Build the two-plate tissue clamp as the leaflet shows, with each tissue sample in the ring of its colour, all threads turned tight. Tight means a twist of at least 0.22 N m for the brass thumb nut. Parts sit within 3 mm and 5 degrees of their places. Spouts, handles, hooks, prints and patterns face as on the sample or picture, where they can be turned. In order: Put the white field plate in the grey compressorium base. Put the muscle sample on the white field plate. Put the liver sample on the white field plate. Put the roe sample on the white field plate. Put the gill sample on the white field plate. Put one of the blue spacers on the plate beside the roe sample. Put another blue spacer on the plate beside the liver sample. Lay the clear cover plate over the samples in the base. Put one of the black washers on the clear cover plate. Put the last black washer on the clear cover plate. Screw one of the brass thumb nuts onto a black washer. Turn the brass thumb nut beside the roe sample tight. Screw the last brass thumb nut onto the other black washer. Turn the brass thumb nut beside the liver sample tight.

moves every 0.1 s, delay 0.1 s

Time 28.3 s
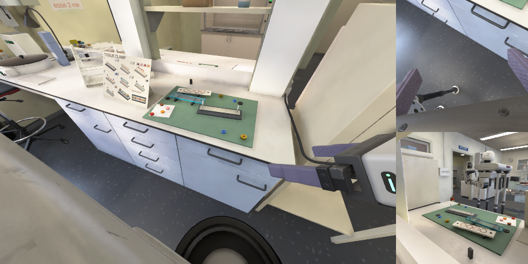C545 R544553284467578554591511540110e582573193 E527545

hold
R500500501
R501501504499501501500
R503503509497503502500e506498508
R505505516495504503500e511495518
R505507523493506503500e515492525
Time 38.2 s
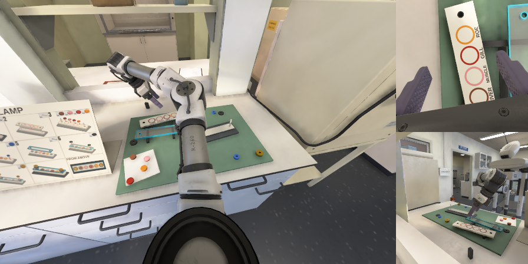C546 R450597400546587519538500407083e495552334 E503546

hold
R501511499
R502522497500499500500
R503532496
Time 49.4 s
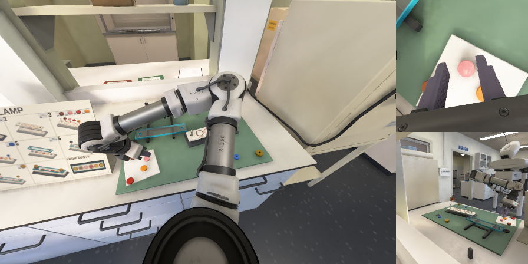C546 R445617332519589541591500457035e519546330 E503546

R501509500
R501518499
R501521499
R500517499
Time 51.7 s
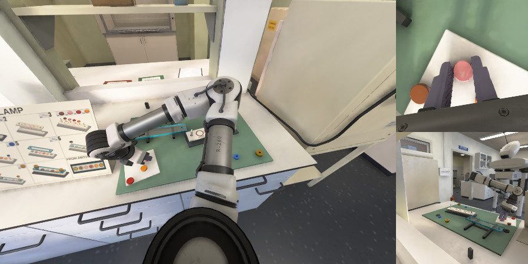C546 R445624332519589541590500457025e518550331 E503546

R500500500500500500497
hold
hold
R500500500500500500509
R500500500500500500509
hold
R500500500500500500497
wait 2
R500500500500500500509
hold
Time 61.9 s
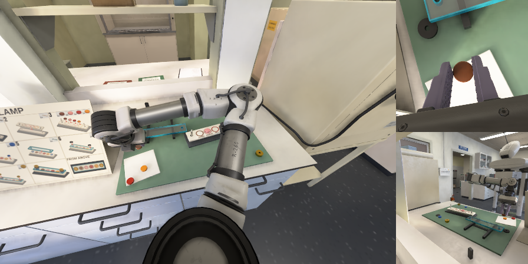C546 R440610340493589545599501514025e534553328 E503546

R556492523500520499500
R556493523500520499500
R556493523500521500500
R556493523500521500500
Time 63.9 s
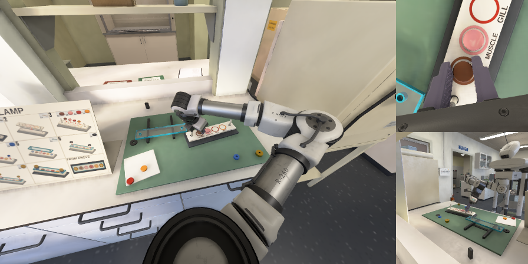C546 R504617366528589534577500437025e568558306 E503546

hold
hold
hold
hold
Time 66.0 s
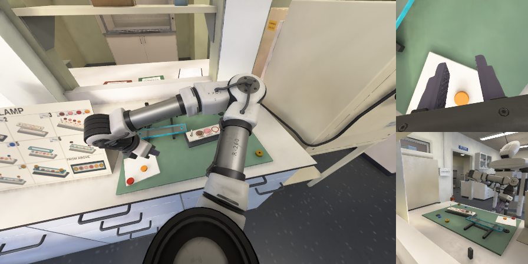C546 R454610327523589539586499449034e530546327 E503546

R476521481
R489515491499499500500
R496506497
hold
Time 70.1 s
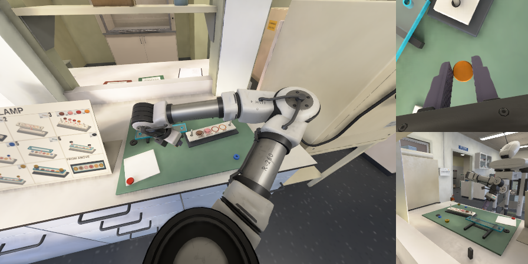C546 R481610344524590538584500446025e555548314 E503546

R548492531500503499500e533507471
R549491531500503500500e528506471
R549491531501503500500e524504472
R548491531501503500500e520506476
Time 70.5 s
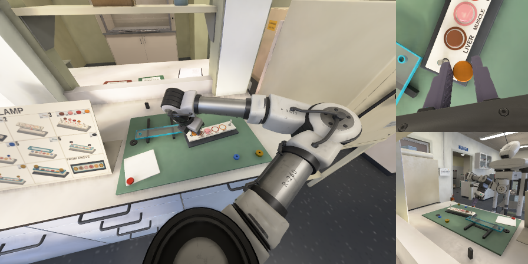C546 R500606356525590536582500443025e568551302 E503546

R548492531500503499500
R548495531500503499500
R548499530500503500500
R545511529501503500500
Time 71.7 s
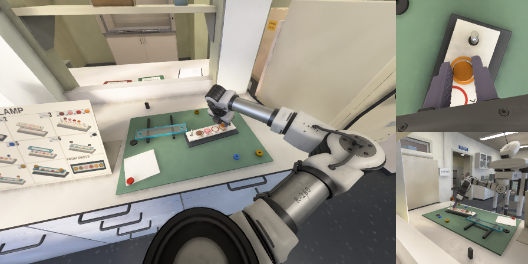C546 R534616378529589534577500437025e579561291 E503546

R499505500
R499509500500500500509
R499508500
hold
hold
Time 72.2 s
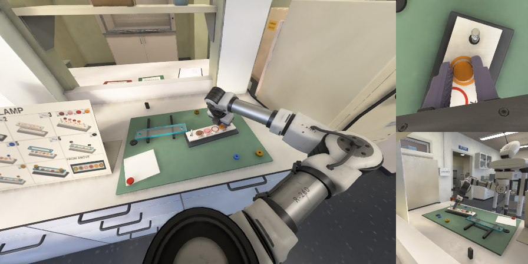C546 R534618378529589535578500437026e579562292 E503546

hold
hold
hold
hold
R497488498
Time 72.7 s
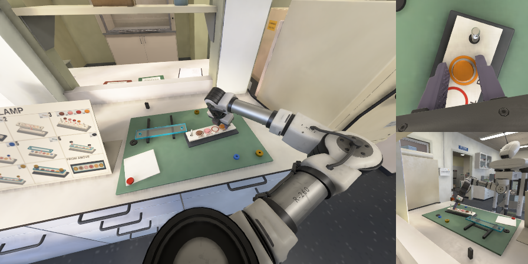C546 R534619378529589534578500437034e579562292 E503546

R492476494500499500500
R478472484500498500500
R465477475500496501500
R456486469500496501500
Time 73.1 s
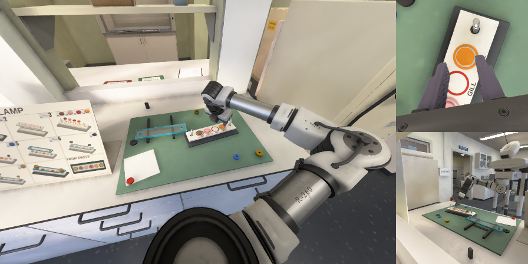C546 R530611375528589535578500438034e578558291 E503546

R454493467500496500500
R452498466500495500500
R452499467500495500500
R452500466500495500500
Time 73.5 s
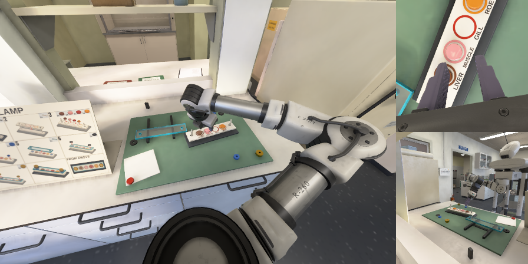C546 R509607360525589537583500444034e575554295 E503546

R452500466499495500500
R452501466499495501500
R453501467499494501500
R453500467500494500500
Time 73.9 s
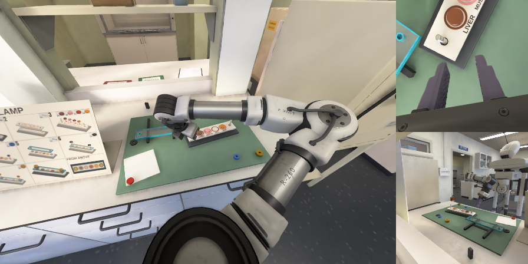C546 R490608347522589539586500449034e567550303 E503546

R452500466500495500500e461492532
R452500466500495500500
R452501466499495501500
R453500466499495501500
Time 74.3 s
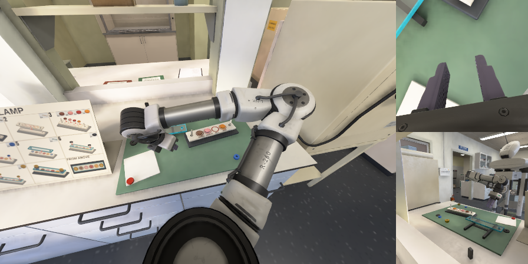C546 R474608335520589540589500455034e552547315 E503546

R452500466499495500500
R453501466500495500500
R452503466500495500500
R454507467499495501500
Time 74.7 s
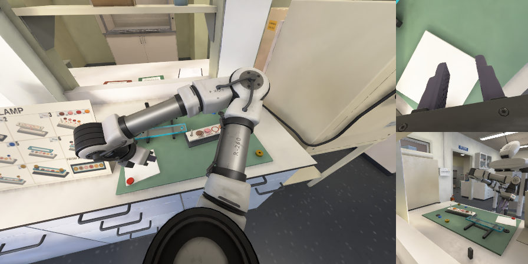C546 R453608319517589542593500462034e530542325 E503546

R456512469499495500500
R467520477
R479524485500498500500e466511508
R492517493
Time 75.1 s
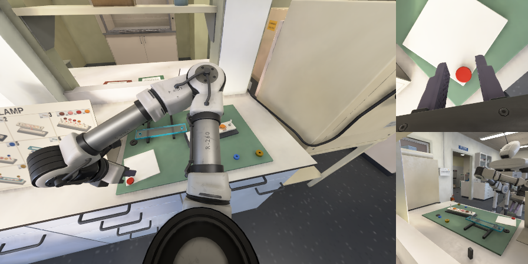C546 R437614308515589542594499467034e505541329 E503546

R498507498500499501500
hold
hold
R500509500
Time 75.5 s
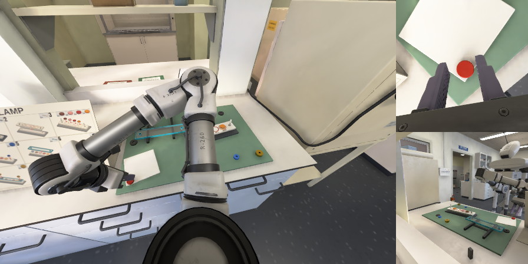C546 R436617307514590542595500468034e501543331 E503546

R500517500
R500520500
R500516500
R500509500
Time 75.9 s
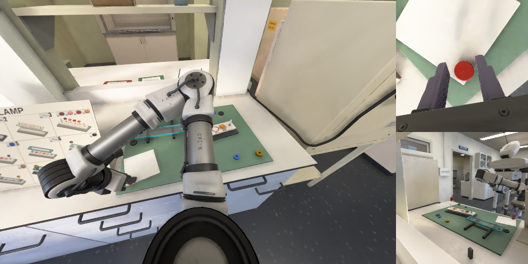C546 R436622307514590542595500468034e500546332 E503546

hold
R500500500
R500500500499500500494
hold
R500500500500500500500
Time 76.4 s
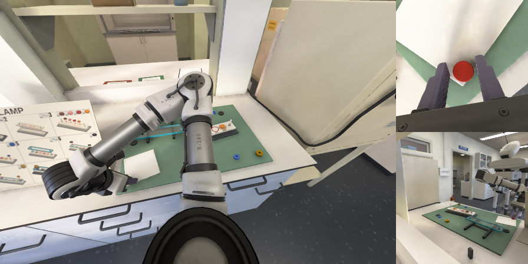C546 R436624307514590542595500468034e499547332 E503546

hold
hold
hold
R500500500500500500497
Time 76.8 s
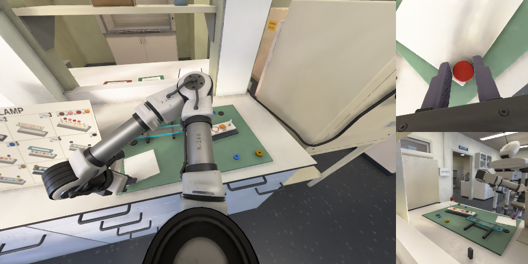C546 R436625307514590542595500468028e499547332 E503546

hold
hold
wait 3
R505488504
R513477510500501500500
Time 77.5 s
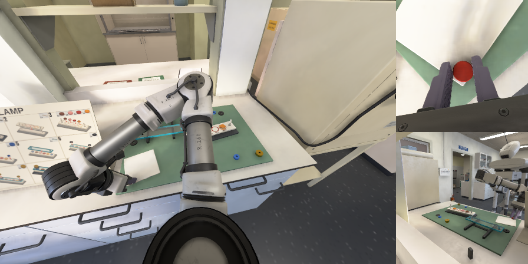C546 R436624307514590542595500468026e499547332 E503546

R527473520500503500500
R538478529500504500500
R545484535500505500500
R547489536500505500500e567503483
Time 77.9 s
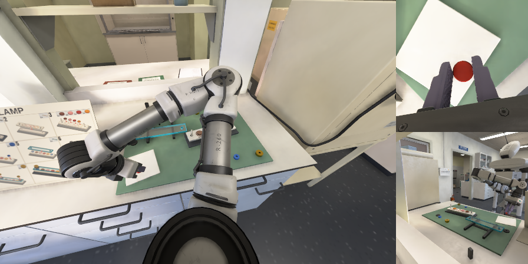C546 R448615316515590541593500464026e515542329 E503546

R548491536500506500500e564507479
R548492536500506499500
R548491536500506499500
R548491536501506499500
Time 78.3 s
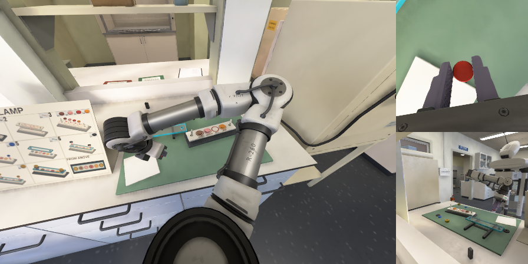C546 R467611330519590539590500457026e542544321 E503546

R548491536501506500500
R548492536500506500500
R548491537500506500500
R548492536500506499500
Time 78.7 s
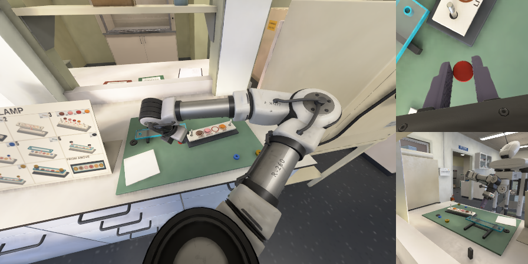C546 R486607345522590538587500450026e560547309 E503546

R548492536501506499500
R548492536501505500500
R548494536500505500500
R547498535500505500500e514510486
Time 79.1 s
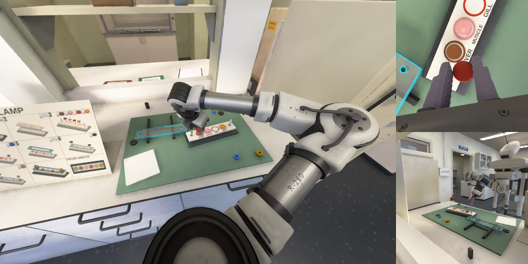C546 R505604360524590536583500444026e570549298 E503546

R544510533500505499500e511514492
R540522529501505499500
R527531520501504500500
R513532510501503500500
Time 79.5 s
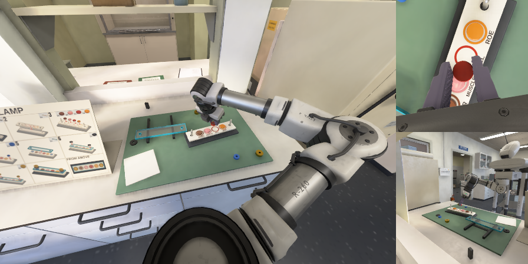C546 R522609372527590534578500438026e575554294 E503546

R503521503
R500509501
R500501500500500500500
hold
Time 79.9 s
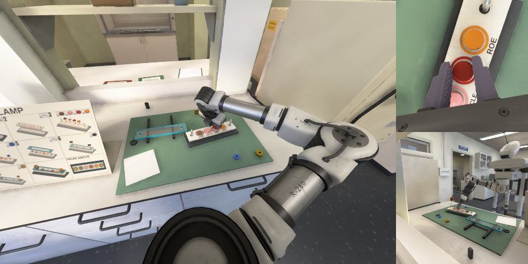C546 R524616374528590534577500437026e576558295 E503546

hold
R500504500
R499508500500500500508
R499507500
R499503500
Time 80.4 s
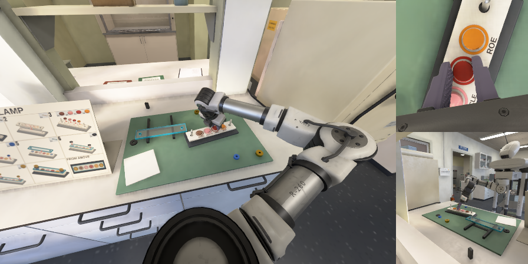C546 R524618374528590534577500437026e576559295 E503546

hold
hold
hold
R501488505500501500500
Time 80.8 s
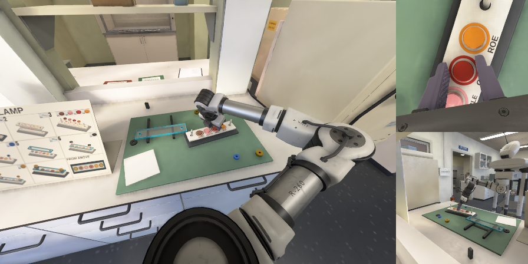C546 R524619374528590534577500437034e576559295 E503546

R501477513501502499506
R502476531501505499500
R502485547502507498500
R503495558502509498500
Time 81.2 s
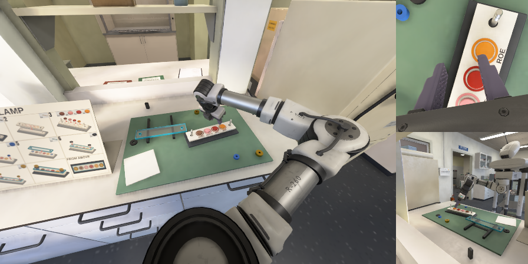C546 R524611382530589534574500433040e573556299 E503546

R503502560502509497500
R504507560503509497500
R503512557503509497500
R502517545502507498500
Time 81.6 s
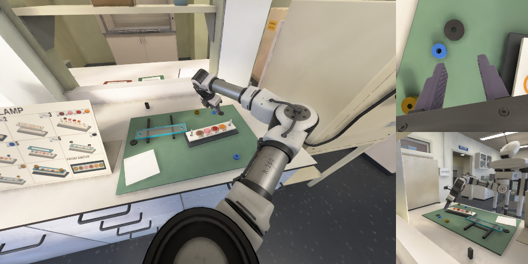C546 R525612406537587532565500424040e560558313 E503546

R501520531502505498500
R502514516
R501506506
R500501501
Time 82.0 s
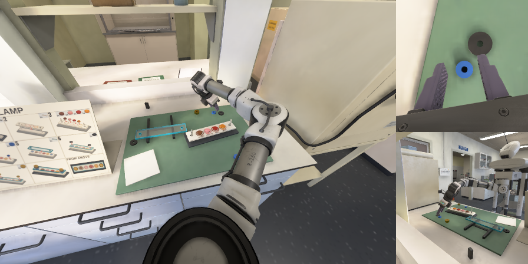C546 R526618417541586531560500420040e550563322 E503546

hold
hold
hold
R500509501
R501517501
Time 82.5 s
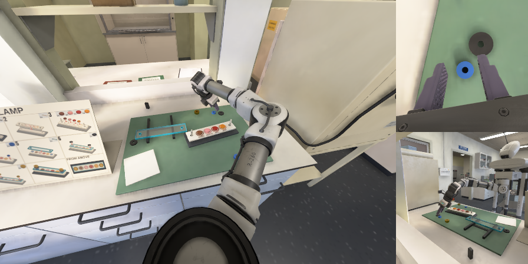C546 R526618417541586531561500420040e550563322 E503546

R501521501
R501516500
R500509500
hold
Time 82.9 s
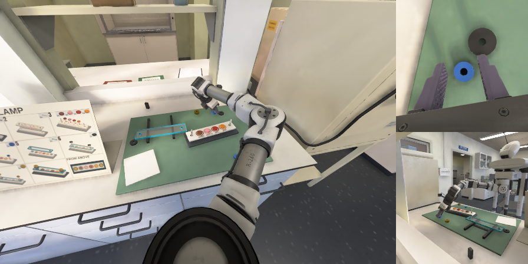C546 R526625417541586531561500420040e550567323 E503546

hold
R500500500500500500482
hold
hold
hold
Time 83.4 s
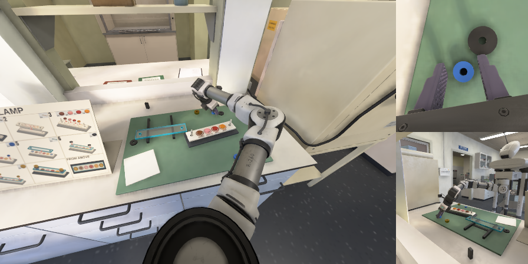C546 R526626417541586531561500420040e550567323 E503546

hold
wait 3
R502488495500499500490
R505477489500498500490
R512469476500495500490
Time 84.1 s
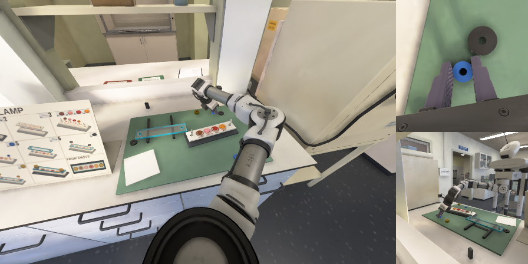C546 R526625416541586531561500421024e551566322 E503546

R518471464500493500500
R523473455500492500500
R524476453499491501500
R524479452499491501500
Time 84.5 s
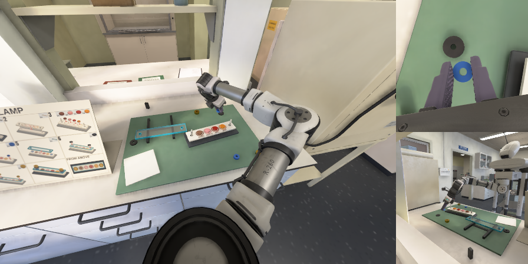C546 R533613404538585535568500426023e563558310 E503546

R524484453499491500500
R520493459499493500500
R515501469499495500500
R508505484
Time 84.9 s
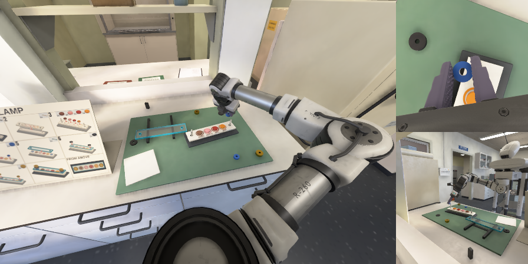C546 R541607388534586539575500434023e577553291 E503546

R503503494500499500500
hold
hold
hold
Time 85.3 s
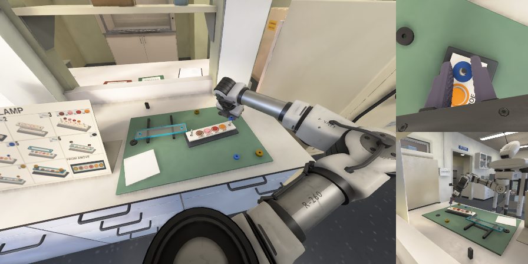C546 R544608381533586540577500437023e579554286 E503546

R500501501
R501503501
R501506500
R501506500
R500506500
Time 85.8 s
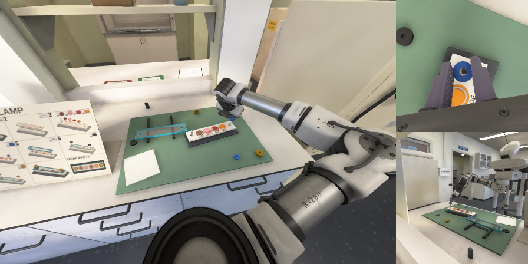C546 R544609382533586540577500437023e580554286 E503546

R500506500
R499507500
R500506500
R500506500
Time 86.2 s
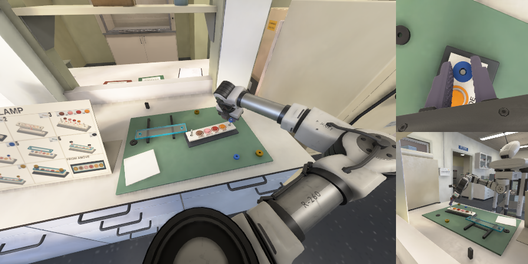C546 R544611382533586540577500437023e580556287 E503546

R500506500
R500506500
R500506500
R500506500
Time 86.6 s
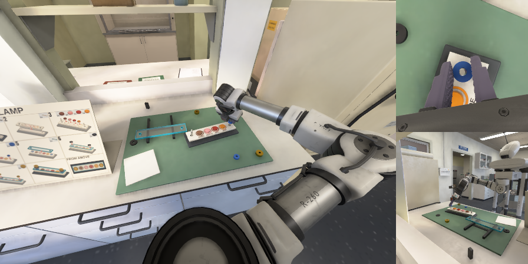C546 R544614382533586540577500437023e580557287 E503546

R500506500
R500506500
R500506500
R500506500
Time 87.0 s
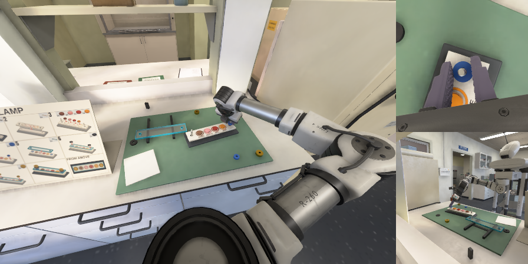C546 R544616382533586540577500437023e580558287 E503546

R500506500
R500505500500500500512
hold
hold
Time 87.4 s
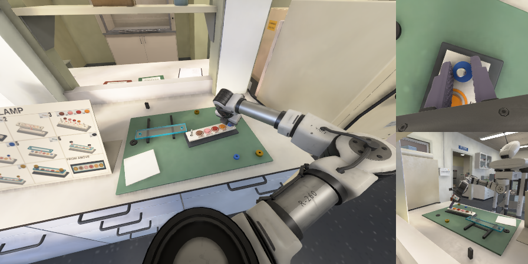C546 R544618382533586540577500437023e580559288 E503546

hold
hold
hold
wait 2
R500486499500501500500
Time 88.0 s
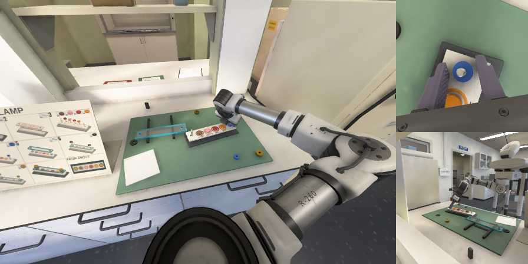C546 R544619382533586540577500437035e580559288 E503546

R501472496500503501504
R501459485499507501500
R501460472498510501500
R501473457498512502500
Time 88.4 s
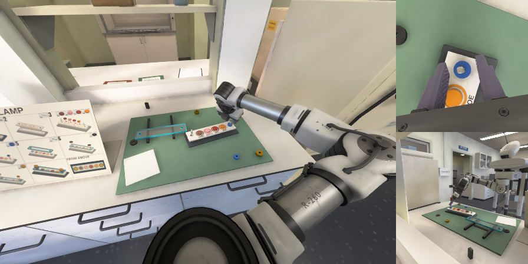C546 R544609379533586538574500433039e580554286 E503546

R502492447498513502500
R503509442498514502500
R502518442498514502500e512504469
R502523442498514503500
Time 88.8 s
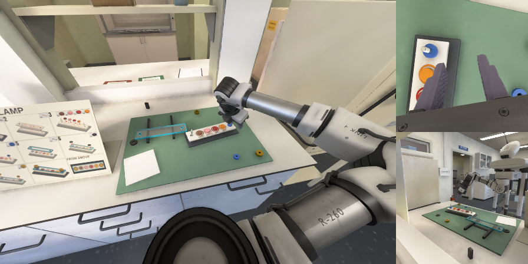C546 R545604360537588530562500421039e583549275 E503546

R501526446498513503500
R501528457498510502500
R500526471499507501500
R500517486
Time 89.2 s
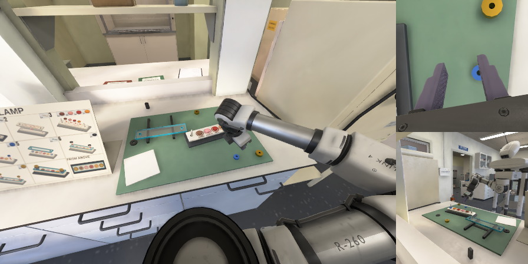C546 R546614339539590521548500412039e587553263 E503546

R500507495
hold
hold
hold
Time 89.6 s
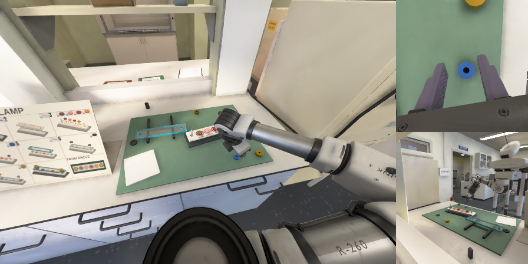C546 R546618335539590520545500411039e588554262 E503546

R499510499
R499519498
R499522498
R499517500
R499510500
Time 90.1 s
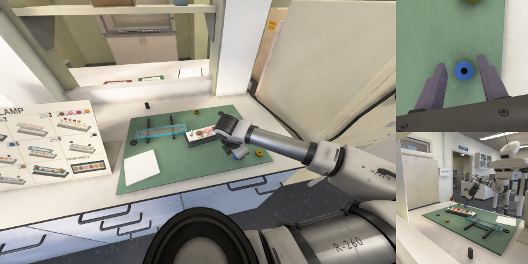C546 R546624335539590520545500411039e588557262 E503546

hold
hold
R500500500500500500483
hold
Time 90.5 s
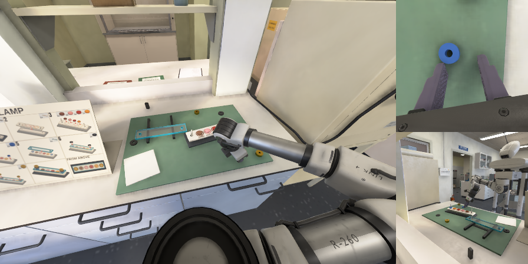C546 R545626335539590520545500411039e588558263 E503546

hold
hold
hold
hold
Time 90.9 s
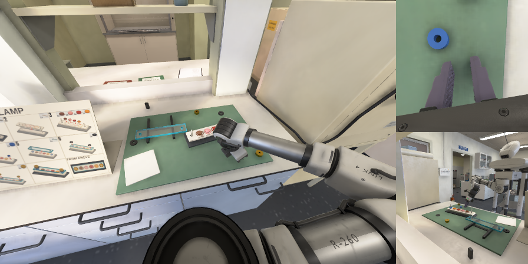C546 R545626335539590520545500411022e588558263 E503546

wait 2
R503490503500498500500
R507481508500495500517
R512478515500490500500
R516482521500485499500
